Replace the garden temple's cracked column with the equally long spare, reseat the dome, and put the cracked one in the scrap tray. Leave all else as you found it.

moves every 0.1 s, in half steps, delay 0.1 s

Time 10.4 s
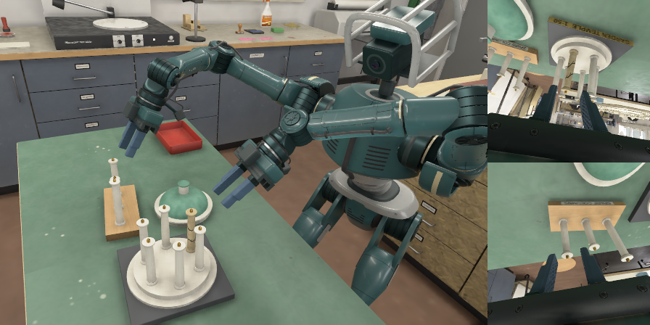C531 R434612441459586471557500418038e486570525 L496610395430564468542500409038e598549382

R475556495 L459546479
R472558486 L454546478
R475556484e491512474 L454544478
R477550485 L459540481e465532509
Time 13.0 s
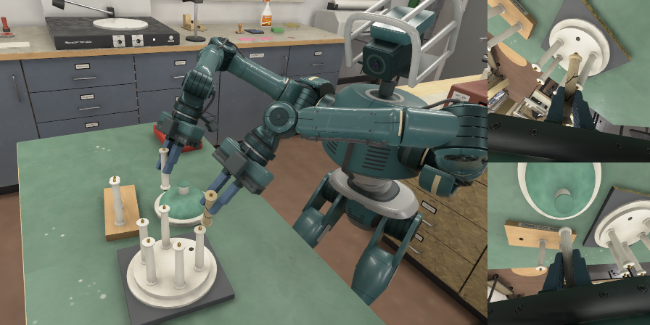C531 R463613423467587462576500435015e487566518 L491605381442576471572532439014e596556378

R557502402500482500500 L543478468528472502500
R546506397500482500500 L543478468528474502500
R541516394498482500500e514500405 L545480469528474502500
R537524402498480500500 L546480467529472500500
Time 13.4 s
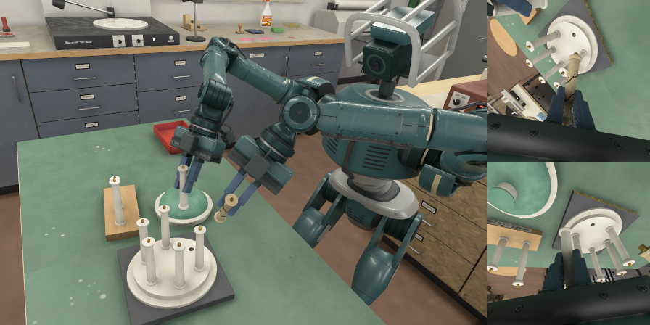C531 R475613404473587459584501446015e488563501 L500600374446581477582544463014e604555373

R528536426498482500500 L548482467531472500500e541496482
R516542454498486500500 L548482467531472500500
R506530481 L550484468529472500500
L548484467527474499500
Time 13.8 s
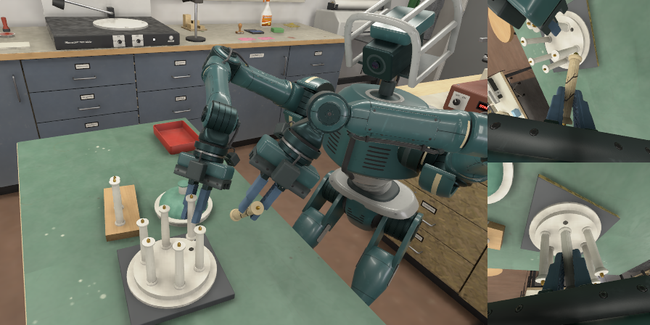C531 R481620388479587455590500457015e489566487 L509596367449585484586550490014e612555369

L541486472522478501500
L529490479516484501500
L515494489510492500500
hold
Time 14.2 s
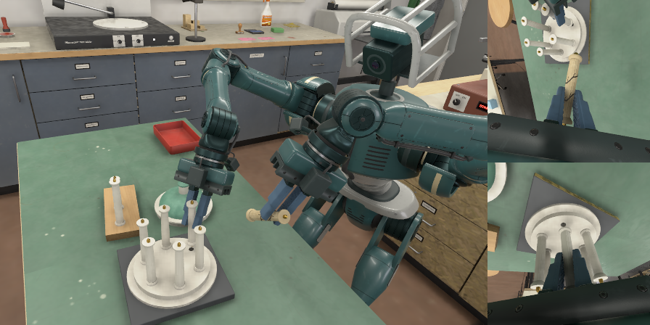C531 R482622387479586454591500457015e489567486 L518594361451587490586550512014e619556366

hold
hold
hold
R498508500
R498518500
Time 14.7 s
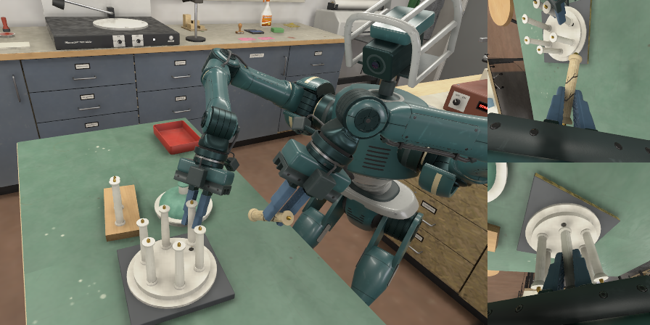C531 R482622387479587455590500457015e489567486 L518593361451587492586549514014e620556365

R498520500
R500516500
R500514500
R500514500
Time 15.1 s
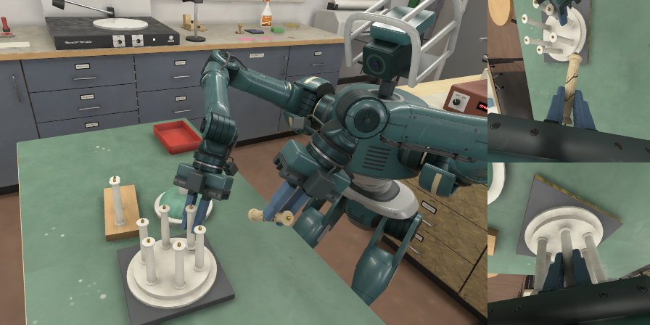C531 R481625387479587455591500457015e489568486 L518593361451587491586549514014e620556365

R500510500
R500504500
hold
hold
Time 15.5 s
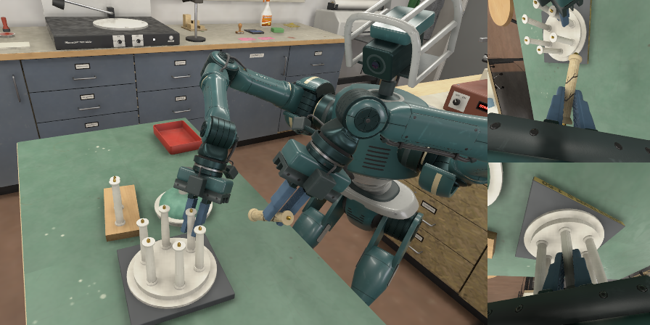C531 R481627387479586454590500457015e489569486 L518593361451587491586549514014e620556365

R500502500502500500519
hold
hold
hold
hold
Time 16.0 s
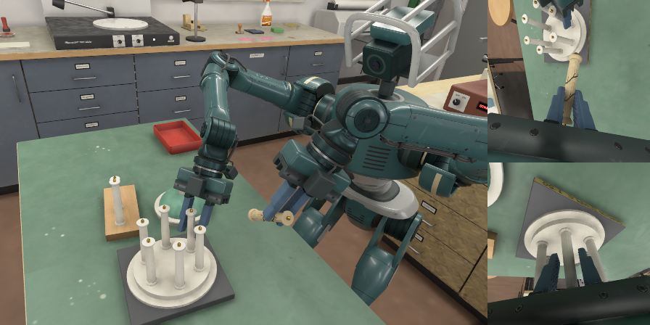C531 R481627387479587455590500457034e489569485 L518593361451587491586549514014e620556365

hold
R503488505498500500504 L507498495504496501500
R507468516 L519494488510490500500
R509454537500502500500 L531490478518482502500
R506450560500508500500 L541486470524476501500
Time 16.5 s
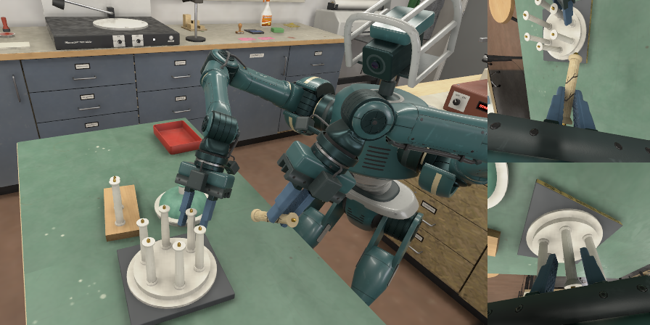C531 R482623389479586454590500457038e489568487 L521593359452587493585549520014e621556365

R497464581500514500508 L548484467528474502500
R486486595500520500500e494482585 L550482466529474500500
R479504602502522498500e494492587 L548482465529472500500
R476510603502524498500e496502589 L548484465529472500500
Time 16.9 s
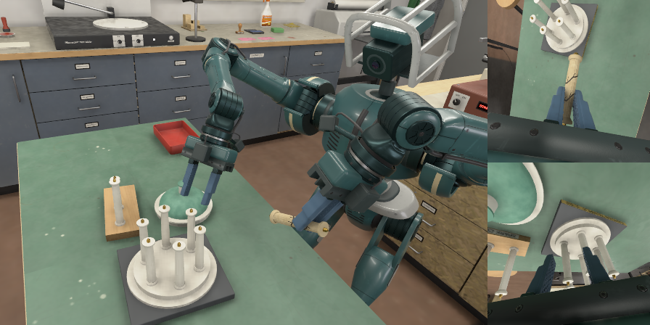C531 R481617406473586457585500448046e488563502 L530589352451587502579543545014e629559362

R477510601502524500500e496512587 L548484465528474502500
R477510599500524500500e500518588 L549484463528474502500
R479508590500520498500e502520576 L548482465529472500500
R484508578502516498500e504520566 L548482465529472500500
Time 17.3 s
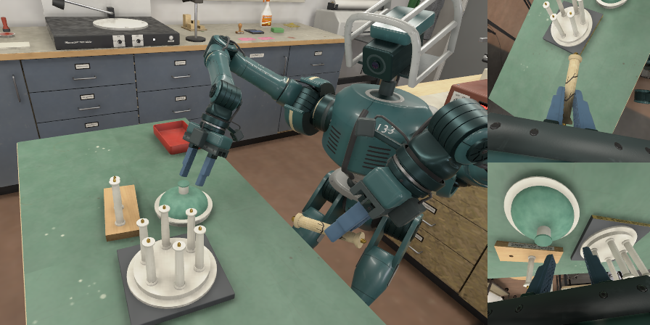C531 R476619427467586462575500434046e487565520 L540586345449586510567532567014e636561360

R489506553502512500500 L548482465529472500500
L549484463528472502500
L547482463528472502500e527504499
R500500500 L546482465528474502500
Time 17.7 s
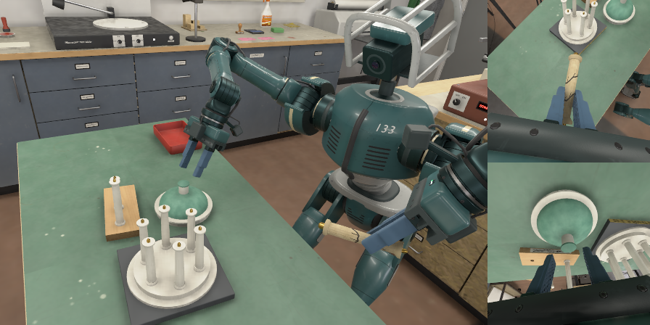C531 R475620436464586464571500429046e488569530 L550582337446583516551517584014e643563359

L542484468526476501500
L534488472522480501500
L522492482515488499500
L510496492
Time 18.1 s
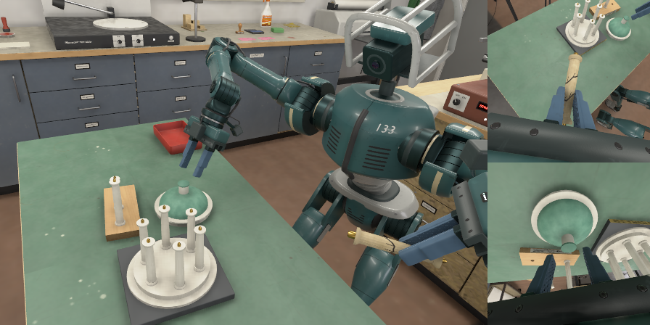C531 R475620436464587465571500429046e488568530 L558579331442579522537501593014e647564359

hold
L500500500500500500500
hold
R497510495
R490526490
R483542484
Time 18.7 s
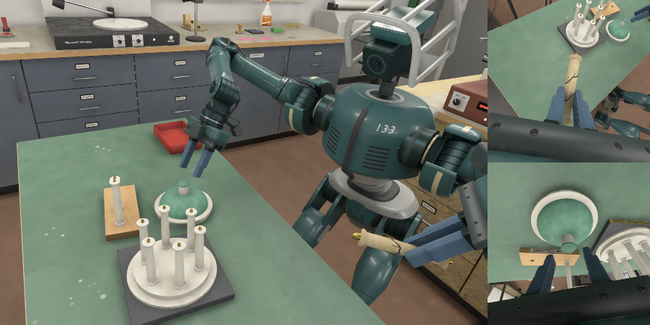C531 R474621436464586465571500429046e488568530 L559579331442579522536500593014e647564359

R479548481
R483544484
R488532487
R493518492500500500460
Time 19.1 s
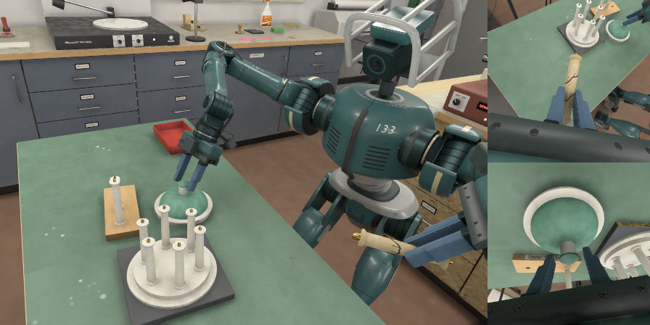C531 R471630432464587465571500429046e486571525 L559579330443579522536500593014e647564359

R496508497500500500460
R498504500500500500460
hold
hold
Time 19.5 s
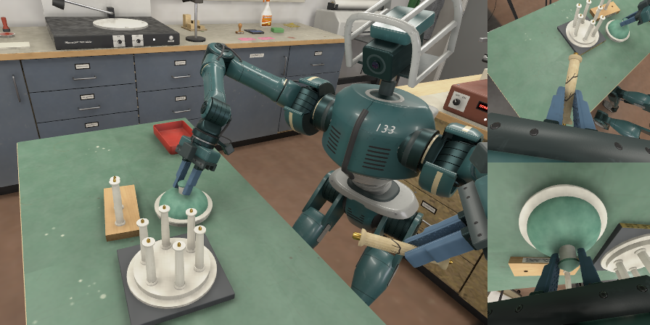C531 R470632431464587465571500429029e485572524 L559579331442579522536500593014e647564359

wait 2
R498480500
R498456498500498500500e507482504
R499422494e512472502
R502404490498496502500e514468501
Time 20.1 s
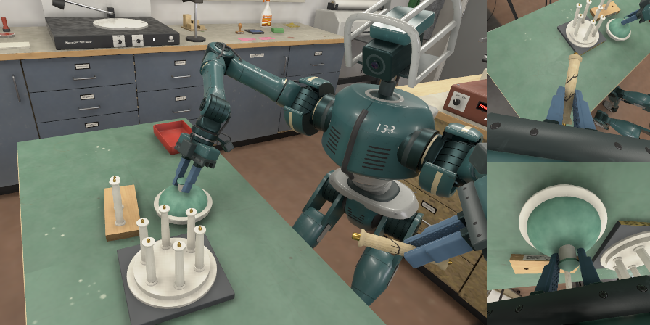C531 R469628431465587465571500430029e486570525 L559579330443579522536500593014e647564359

R501394484498494502500e514466491
R501394476500494500500e514462481
R502400462500494500500e514460464
R505408446500494502500e515460448
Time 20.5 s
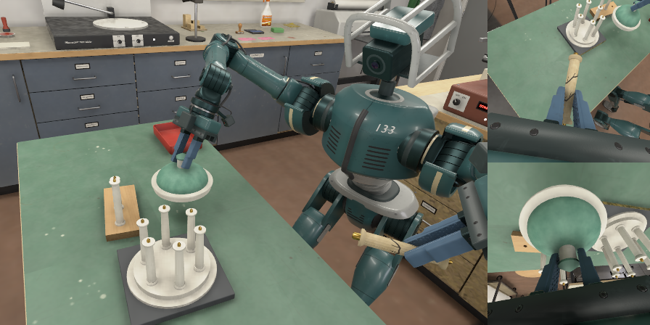C531 R470608428466587464574500432029e488563523 L559579331443579522536500593014e647564359

R505422427498492502500e515462430
R506438413498492502500
R504460403500494502500
R506478395500494502500
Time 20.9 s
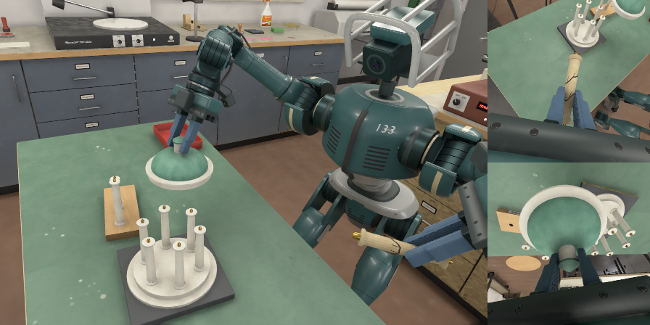C531 R471592414469587462577500436029e491556509 L559579331442579522536500593014e647564359

R506492393500494502500
R506498393498494502500
R508504395498494502500
R506510401
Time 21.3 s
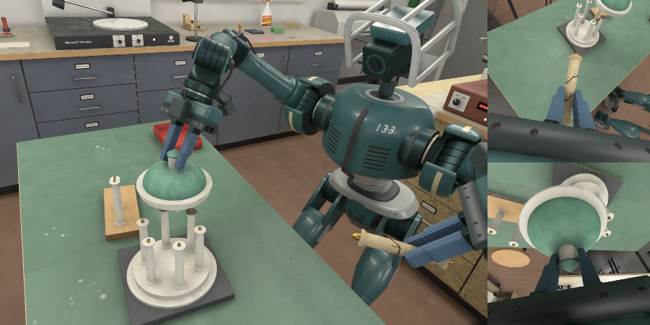C531 R472590393470587461580500440029e496555487 L559579330443579522536500593014e647564359

R504520423500496500500
R502522449500496502500
R499516477
R499504494
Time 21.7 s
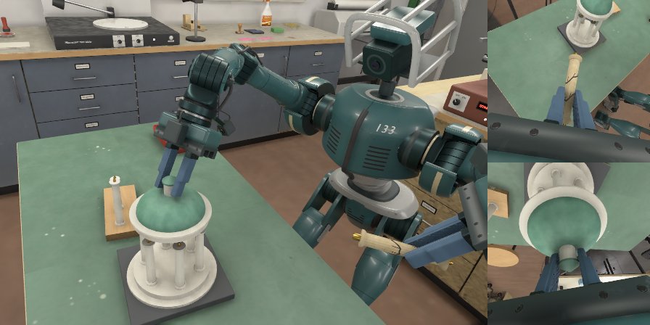C531 R473593376471587460582500442029e501560470 L559579330443579522536500593014e647564359

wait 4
R500496502
hold
R502496502
hold
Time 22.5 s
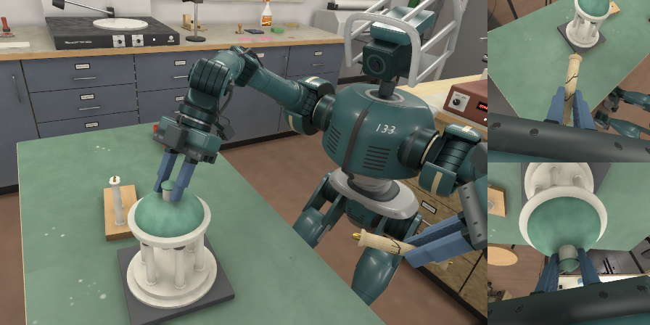C531 R473594375471587459582501442029e501561470 L559579330443579522536500593014e647564359

hold
R500506502
R502514502
R502516502
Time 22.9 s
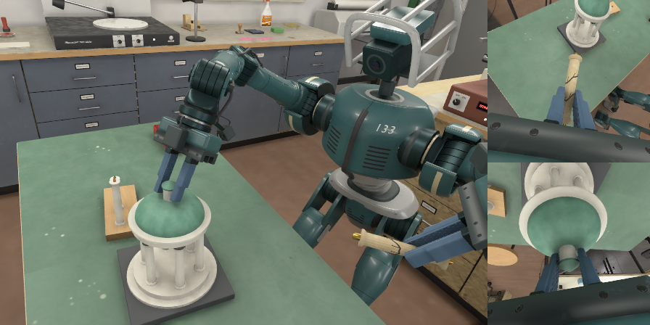C531 R473595375471587459582501442029e501561470 L559579330442579522536500593014e647564359

R502512500
R502506500
R502502500
hold
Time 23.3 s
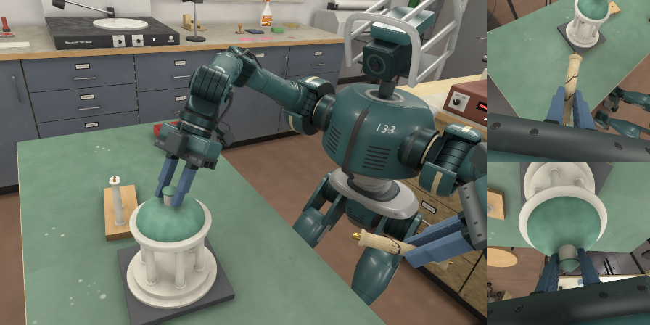C531 R473597376471587459582500442029e500561471 L559579330442579522536500593014e647564359

hold
R500502500500500500513
hold
hold
hold
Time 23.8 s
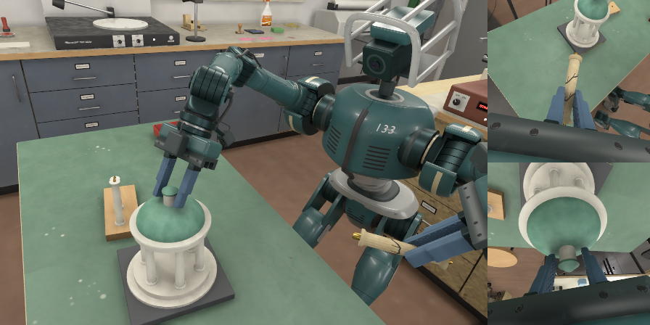C531 R473597375471586459582500442042e500562471 L559579331442579522536500593014e647564359

R503488507500500500514e503488505
R511466517e505476515
R520442531500500500540e506466530
R531428545500500500540e504460542
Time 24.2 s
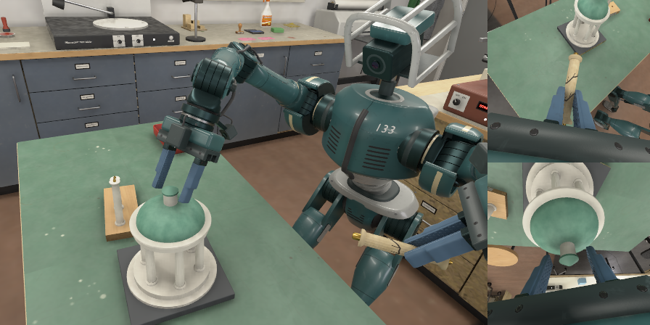C531 R474593378471586459582500442060e500559472 L559579330442579522536500593014e647564359

R537422557500500498540e503456552
R540422564500500498536
R538430561
R534440554
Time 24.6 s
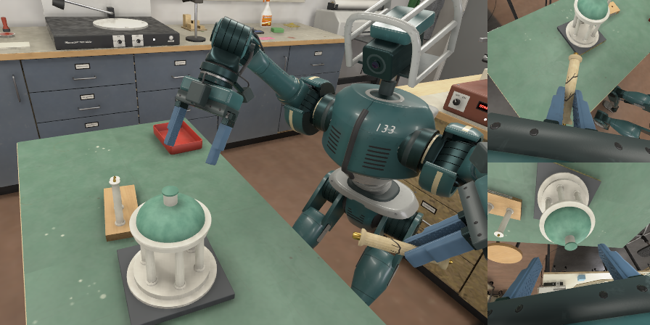C531 R482577389471586459582500443096e501551483 L559579331442579522536500593014e647564359

R523458537
R511480517
R504498503
hold
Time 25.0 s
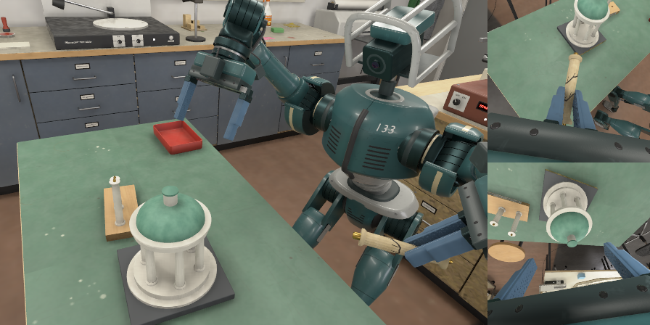C531 R486570396471586459582500443110e502546489 L559579331442579522536500593014e647564359

hold
R500500500
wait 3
B499499497
B498496490
R500500500 B498492478
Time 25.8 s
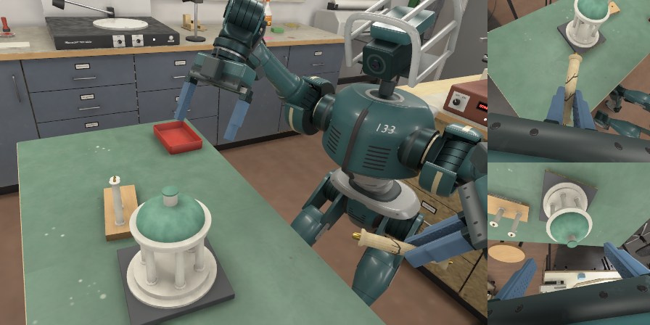C531 R486570396471587459582500442110e502546490 L559579331443579522536500593014e647564359

B497488466
B496484455
B494481446
B493478437
